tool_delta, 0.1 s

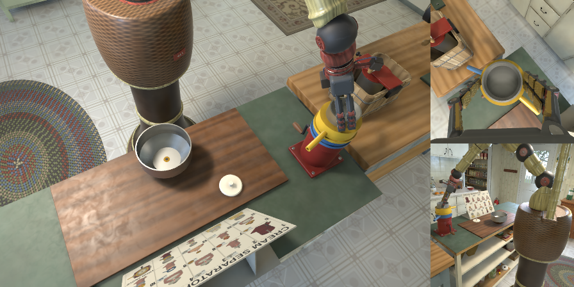R 390 644 520, 42 91 -3, -8 0 -100, 104. Base. Camera 907, 2 85 53, 100 -3 0

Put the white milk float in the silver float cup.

R505501490 B500500500
